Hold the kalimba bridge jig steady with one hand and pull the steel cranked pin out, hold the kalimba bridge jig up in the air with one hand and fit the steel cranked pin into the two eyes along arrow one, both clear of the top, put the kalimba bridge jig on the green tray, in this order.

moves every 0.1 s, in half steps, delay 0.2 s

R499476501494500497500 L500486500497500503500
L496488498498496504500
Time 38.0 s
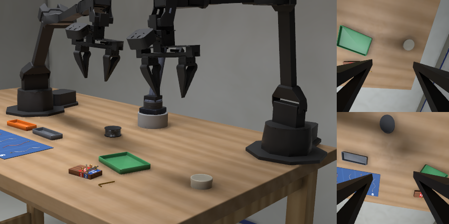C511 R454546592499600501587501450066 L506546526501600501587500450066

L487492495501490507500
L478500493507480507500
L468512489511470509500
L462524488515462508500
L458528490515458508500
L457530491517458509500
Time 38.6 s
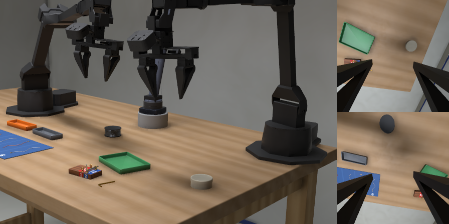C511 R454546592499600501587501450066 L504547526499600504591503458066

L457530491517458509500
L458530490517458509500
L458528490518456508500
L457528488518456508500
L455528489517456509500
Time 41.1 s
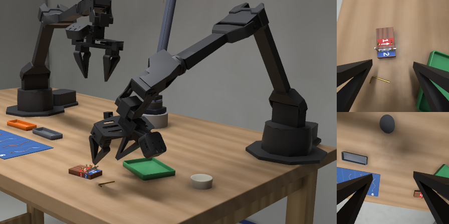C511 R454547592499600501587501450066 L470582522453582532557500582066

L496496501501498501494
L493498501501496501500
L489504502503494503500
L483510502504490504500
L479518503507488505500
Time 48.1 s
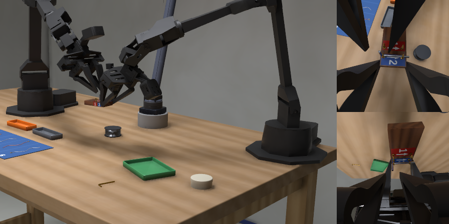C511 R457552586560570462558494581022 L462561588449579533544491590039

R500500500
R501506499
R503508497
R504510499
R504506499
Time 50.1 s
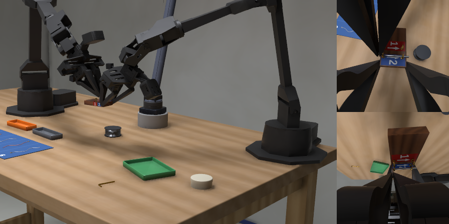C511 R458555585560570462558494581001 L462561588449579533544491590039

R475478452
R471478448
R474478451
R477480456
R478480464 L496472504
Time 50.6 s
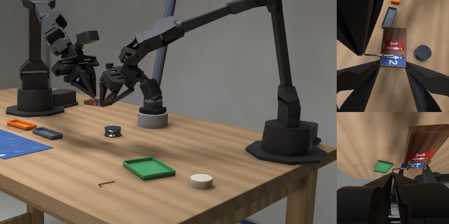C511 R454555579560570461558494581001 L462561588448579533543491590039

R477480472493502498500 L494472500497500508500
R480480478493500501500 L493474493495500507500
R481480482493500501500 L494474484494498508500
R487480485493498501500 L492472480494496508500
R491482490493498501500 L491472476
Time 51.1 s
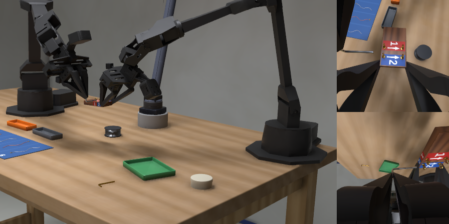C511 R450554575560569460559496581001 L462561588448579532544492590039

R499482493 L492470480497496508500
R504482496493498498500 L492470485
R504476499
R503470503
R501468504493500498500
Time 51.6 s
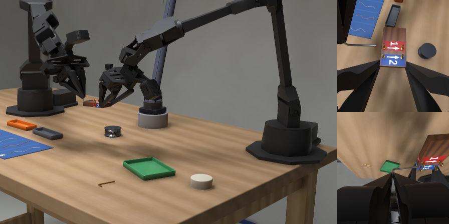C511 R449554574560569460558498582001 L462562585448580530542494590039

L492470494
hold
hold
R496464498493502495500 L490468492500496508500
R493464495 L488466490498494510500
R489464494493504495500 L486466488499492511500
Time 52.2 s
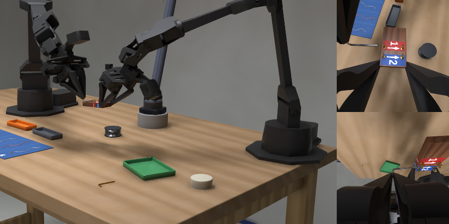C511 R449555574560570460557498582001 L462562585448580530542494590039

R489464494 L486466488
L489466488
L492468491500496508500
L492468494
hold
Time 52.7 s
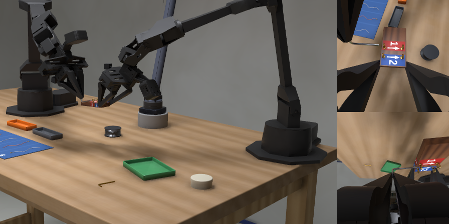C511 R447554573560569460558497581001 L461561584446579528540494592039

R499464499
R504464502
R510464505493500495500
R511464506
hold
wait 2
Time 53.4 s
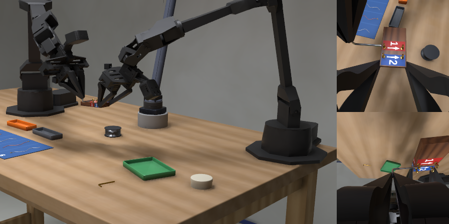C511 R448554574560569460558497581001 L461561583446579528539494592039

R499462499 L493468495500498508500
R497460497490500495500 L493470493
R496460496
R497458497492500494500 L492470491
R501462501493500495500 L493470498
R505466506493500498500 L493470501
R503466506 L493470498
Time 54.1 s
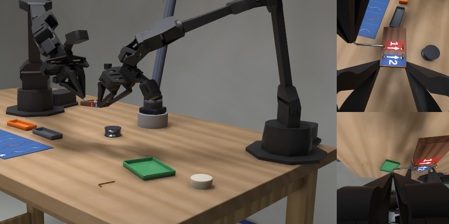C511 R448554574561568460558497582001 L461561583446579528539494592039

R499466501 L493470493500498508500
R497462500
R500460500492500497500
R506462503 L493470495
R510464505493498498500 L494470500
R507464505 L493470495
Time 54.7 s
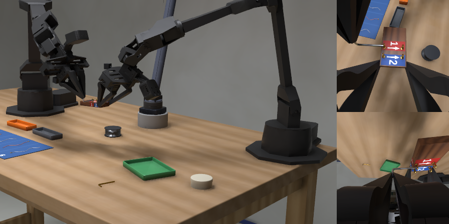C511 R448554574561568460558497582001 L461561583446579528539494592039

R504466504 L495472488498496507500
R508464506
R514464509493496498500 L495470486
R518464511 L494470484
R519464512 L494470481500494508500
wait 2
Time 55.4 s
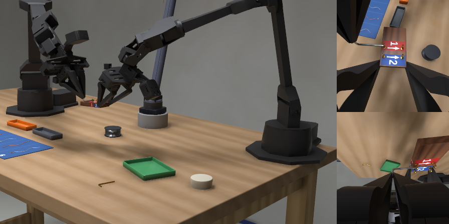C511 R448554574560569459558497581001 L461561583446579528539495592039

R506460497489500497500 L495470480497498508500
R491458484486506497500 L495470488495502510500
R490462492492502497500 L494470505501500507500
R494468505499498499500 L495470527507496505500
R492470510501498499500 L495470527
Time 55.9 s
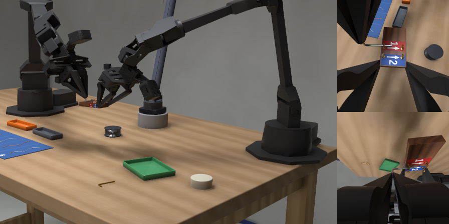C511 R450554574560568459557499582001 L461561580445579527538496592039

R490466504 L494470511503498506500
R491460487489504497500 L493470490495502510500
R494454478482506498500 L494470476492504510500
R501458489487502498500 L495470491497502508500
R507466507496496498500 L495470513503498506500
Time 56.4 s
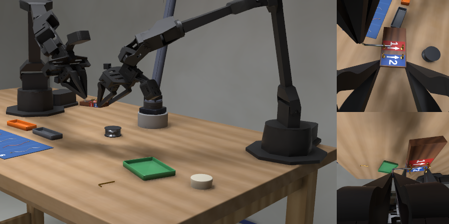C511 R449554575561569461557496582002 L461561582445579527537494593039

L495470513504496504500
R508464506494496497500 L496470501
L496470490498498507500
R506462497490500498500
hold
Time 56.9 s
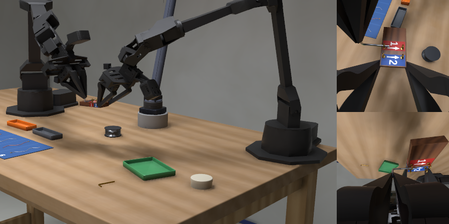C511 R449554575561569461557496582001 L461561582445579528536493593039

hold
R511466501487498501500 L496472490494502508500
R518466505487494504500 L498474486491502508500
R521468508487494504500 L498474483
R519468509490494501500 L496472484
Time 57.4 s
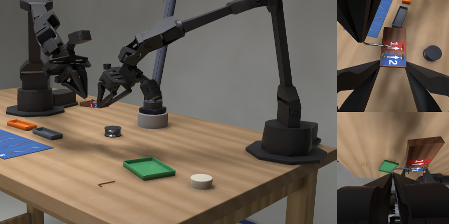C511 R450554575560569460557498582001 L461561581445579527537494593039

R514466506492496500500 L496470487498498507500
hold
hold
hold
L496470493
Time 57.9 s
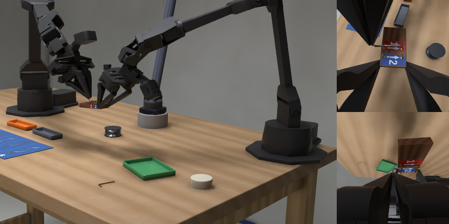C511 R452555576560570461554501584002 L461561580446580525537496593039

L495470491498498507500
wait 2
R499466499 L496470490
R496466496 L496470490498498507500
R497466497
R503466500 L496470490
R506466500 L498470489
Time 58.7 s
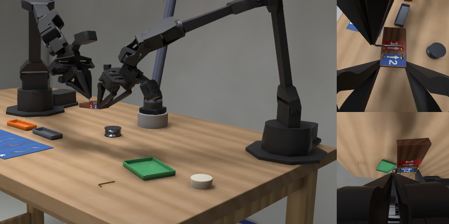C511 R452555576560570461554501584001 L461561579446580525537496593039

R507466502 L496470487498496507500
R510464502 L498472486
R510464502493500495500 L498472486
R511466503493498495500 L496470487
R513466505493496498500 L496470490501496507500
R511468506492496500500 L496470487
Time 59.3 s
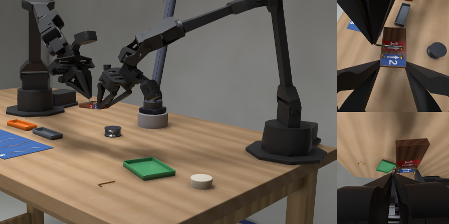C511 R452555576559570461554501584001 L461562579446580524537497593039

L496470484
R511466506493498498500 L496472484498496507500
R511464506495498494500 L496472484
R512466508493498495500
R514468509493496498500 L496472484498494507500
R517468509 L497472481
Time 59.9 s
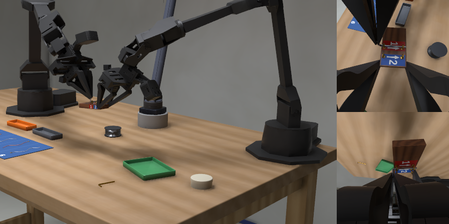C511 R453555576559570461553502585001 L461561578445580524537497593039

R519468512 L495470480501492507500
L495470480
R515468511493496498500
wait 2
R505460506492498497515 L495470491500496508500
R498452504492500497500 L494470497500498508500
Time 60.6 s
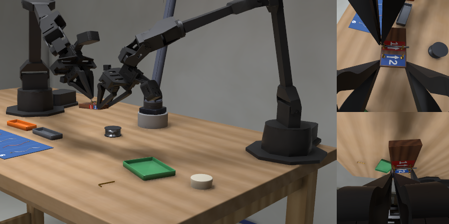C511 R454555577559571461553502585002 L461561577445580524536497593039

R488436508
R477418516490502495540 L497470503
R458396528490502495540 L498468504
R440382541490500495540 L503464503498502507500
R425384552 L512466492500506508500
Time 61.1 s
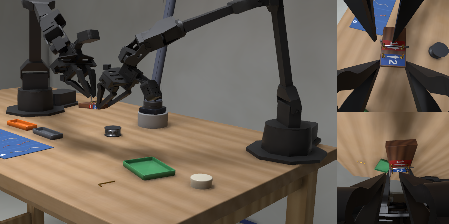C511 R453553578559571461553502585025 L461561577445580524535496594039

R417390557 L524470476498512510500
R420404554490500498500 L542476445498518510500
R427416548 L557484421498522510500
R443432538 L570504404501526507500
R459444529492500497500 L574518397503528506500
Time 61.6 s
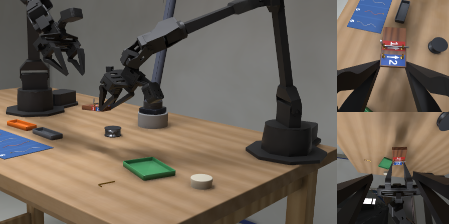C511 R440539586560570461553503585065 L464563574446580527541497591039

R476454522 L572516391503530506500
L567514390501530507500
L569522391501530504500
L569526391500530506500
R497468508 L569534394500530503500
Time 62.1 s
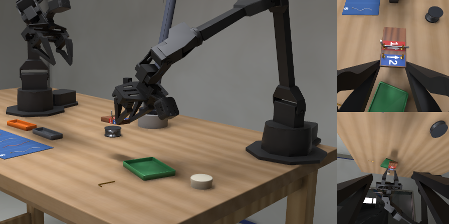C511 R433534590560570460553504585065 L478568555452579538560499580039

L567542398500528503500
L558546412500524503500
L544548427500518503500
L529540446500514503500
L517528463
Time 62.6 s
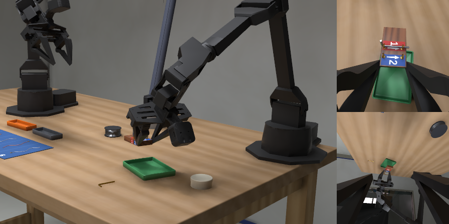C511 R432534590560570460553503585065 L492576536460579547576500565039

L508512476
L501502486499502501500
hold
L496492493
L496492496
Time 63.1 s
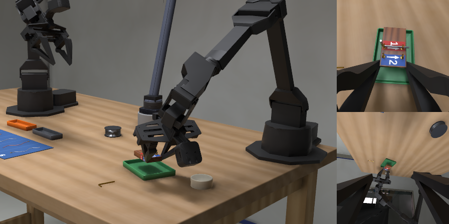C511 R432534590560570460553503585065 L496583530463578550579499561039

L497500500
L497510506500502500500
L498522510
L499532511
L498534510
L497530506
